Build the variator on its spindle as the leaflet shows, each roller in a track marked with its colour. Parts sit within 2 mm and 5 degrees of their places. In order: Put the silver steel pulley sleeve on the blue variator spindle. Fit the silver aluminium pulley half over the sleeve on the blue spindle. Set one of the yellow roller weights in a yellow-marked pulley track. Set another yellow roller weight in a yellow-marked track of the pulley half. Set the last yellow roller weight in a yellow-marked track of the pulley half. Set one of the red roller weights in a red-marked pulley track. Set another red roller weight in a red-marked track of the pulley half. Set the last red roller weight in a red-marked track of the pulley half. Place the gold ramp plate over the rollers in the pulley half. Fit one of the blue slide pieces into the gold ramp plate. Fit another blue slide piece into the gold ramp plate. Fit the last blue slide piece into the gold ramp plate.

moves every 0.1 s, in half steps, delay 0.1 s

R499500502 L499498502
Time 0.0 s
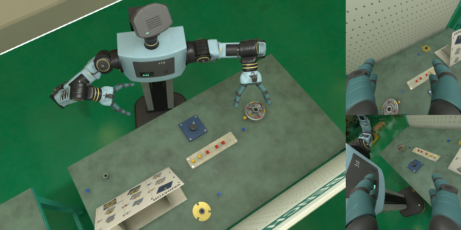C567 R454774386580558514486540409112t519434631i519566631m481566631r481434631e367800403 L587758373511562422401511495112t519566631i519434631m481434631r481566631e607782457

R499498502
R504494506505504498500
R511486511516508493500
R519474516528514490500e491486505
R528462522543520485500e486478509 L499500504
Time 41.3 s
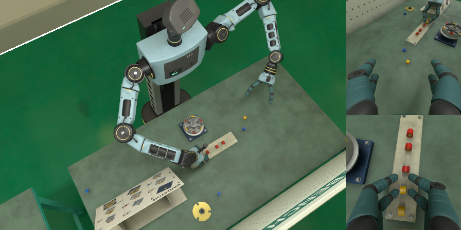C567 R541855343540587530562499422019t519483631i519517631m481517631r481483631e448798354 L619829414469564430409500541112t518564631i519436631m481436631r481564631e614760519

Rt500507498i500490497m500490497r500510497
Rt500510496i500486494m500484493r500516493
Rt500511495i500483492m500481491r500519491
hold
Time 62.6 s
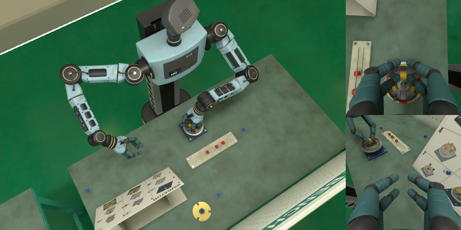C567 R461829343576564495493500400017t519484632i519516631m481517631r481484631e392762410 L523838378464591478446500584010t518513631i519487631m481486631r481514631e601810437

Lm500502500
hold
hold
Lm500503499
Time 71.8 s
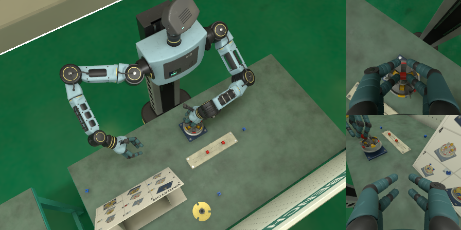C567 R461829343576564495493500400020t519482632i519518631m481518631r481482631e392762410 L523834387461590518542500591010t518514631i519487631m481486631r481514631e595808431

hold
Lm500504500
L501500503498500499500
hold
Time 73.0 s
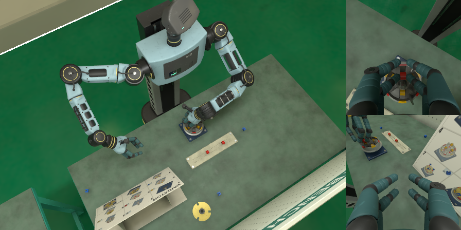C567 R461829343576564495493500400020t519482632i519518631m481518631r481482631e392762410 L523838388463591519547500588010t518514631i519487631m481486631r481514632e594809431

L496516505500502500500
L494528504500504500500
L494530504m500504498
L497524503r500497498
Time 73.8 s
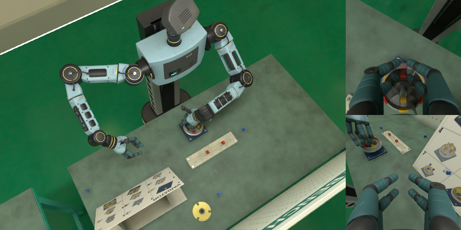C567 R461829343576564495493500400020t519482632i519518631m481518631r481482631e392762410 L522843388463591520548500588010t518514631i519487631m481487631r481514631e593811431

hold
hold
Lt500503500i500496500m500501499r500500499
Lm500500499
Lr500501499
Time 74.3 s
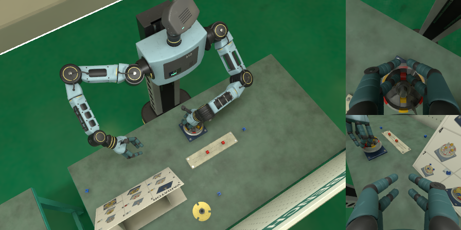C567 R461829343576564495493500400020t519482632i519518631m481518631r481482631e392762410 L522843388463591520548500588011t518514631i519487631m481486631r481514631e593811432

Lm500499500r500501500
hold
Lm500499500
Lm500498501r500501501
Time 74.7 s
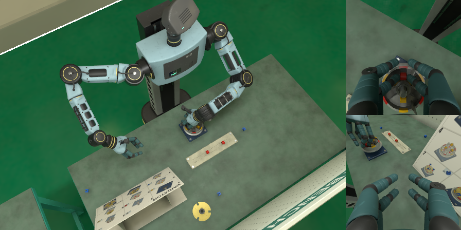C567 R461829343576564495493500400020t519482632i519518631m481518631r481482631e392762410 L522843388463591520548500588017t518516631i519483631m481485630r481515630e593811432

Lr500502501
hold
Lm500499500
Lr500502501
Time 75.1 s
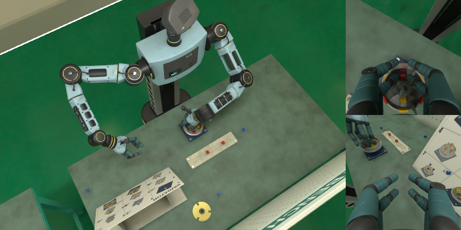C567 R461829343576564495493500400020t519482632i519518631m481518631r481482631e392762410 L522843388463591520548500588017t518516631i519483631m481484631r481515631e593811432

Lr500503501
hold
hold
Lr500503501
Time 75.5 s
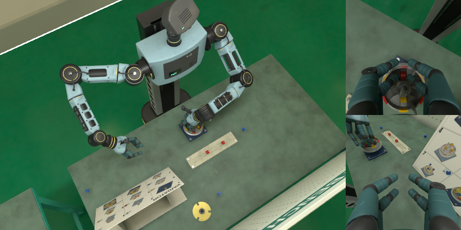C567 R461829343576564495493500400020t519482632i519518631m481518631r481482631e392762410 L522843388463591520548500588017t518516631i519483631m481484631r481515631e593811432

Lr500504501
hold
hold
hold
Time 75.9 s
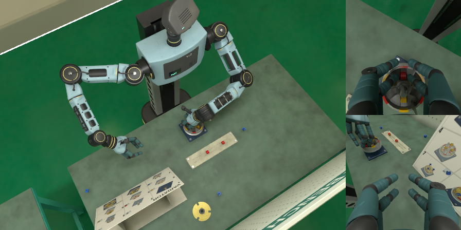C567 R461829343576564495493500400020t519482632i519518631m481518631r481482631e392762410 L522843388463591520548500588017t518516631i519483631m481484631r481516631e593811431

Lr500504501
hold
R514498503500504504500 L501486503
R537500504501510513500 L501462503
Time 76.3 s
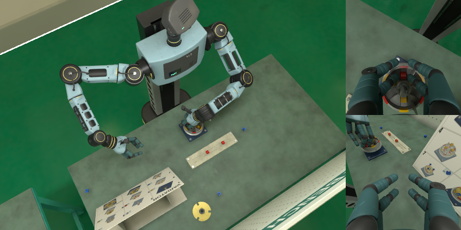C567 R461829343576564495493500400020t519482632i519518631m481518631r481482631e392762410 L522843388463591520548500588017t518516631i519483631m481484631r481516631e593811432

R571502507503520529500 L507442505502496501500
R603506507505530541500 L518438509501490503500r500503501
R628506508507536546500 L540448514502480505500
R646508511510538545500 L572464520503466510500r500499500
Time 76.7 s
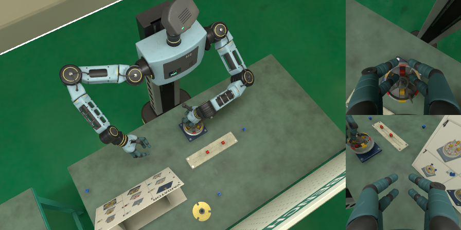C567 R472830343563577488481501402021t519482632i519518631m481518631r481482631e394756406 L523835388462590519545500589017t518516631i519483631m481484631r481519632e594809431

R647508514509536536500 L589478525504456510500r500497499
R622506508506532524500 L583490524504460510500
R590502501501528513500 L565494521503468508500
R564500497499524508500e526720441 L547496517502476505500
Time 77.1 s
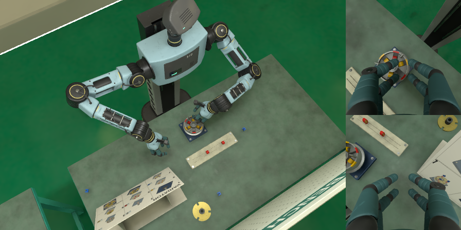C567 R494832344542589485464501407021t519482632i519518631m481518631r481482631e402758383 L537831391453588511525501597017t518516631i519483631m481484631r481517631e604810441

R551502497500524506500e548734461 L543498515502478505500
R550504498501524507500 L543498515502478505500
R573510501501528507500 L560498517501470509500
R609516507501534507500 L582498526502460512500
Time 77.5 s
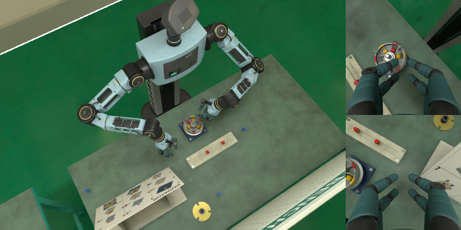C567 R502833343537591480452500412021t519482632i519518631m481518631r481482631e408792375 L544831393449586506511500599017t518516631i519483631m481484631r481517631e610811449

R637518512496540499500 L603496533501452513500
R651520515487544490500 L613498534499446514500
R650522519476544480500 L614496537497446514500
R643526520466544471500 L611496536497446514500
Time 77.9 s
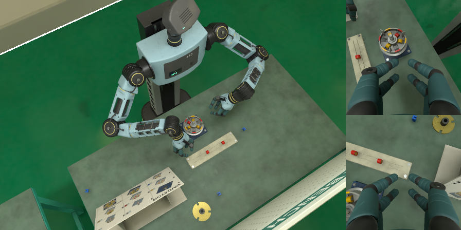C567 R524837344532590470433499426021t519482632i519518631m481518631r481482631e432813368 L560830397443582490483500599017t518516631i519483631m481484631r481517631e617810467

R632530520461540469500 L610496537497446514500
R619534520462536472500e602548526 L611498536495446513500
R592536517468526478500 L611498536493446512500
R557540514478516485500 L608498537494446510500
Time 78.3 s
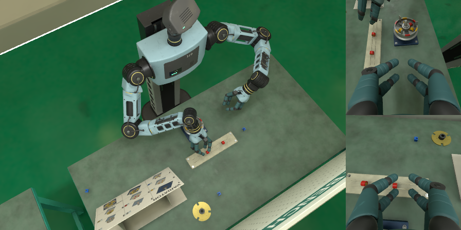C567 R546841346535577446417498444021t519482632i519518631m481518631r481482631e452824370 L579830403443576470453500588017t518516631i519483631m481484631r481517631e622802491

R525534508 L606496536492446510500
R507524505 L604496535492446510500e487296570
R499512502498500499500 L605496533490446509500e475312546
R497504501 L613496534489444506500
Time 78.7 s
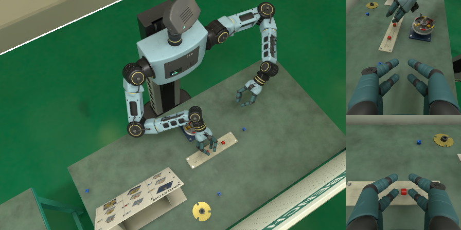C567 R551846347536571439414499448021t519482632i519518631m481518631r481482631e457827373 L597829408450571450429499571017t518516631i519483631m481484631r481517631e622777509

L611496536490446504500
L600496536490450504500e467464541
L571496528492462503500
L538498517
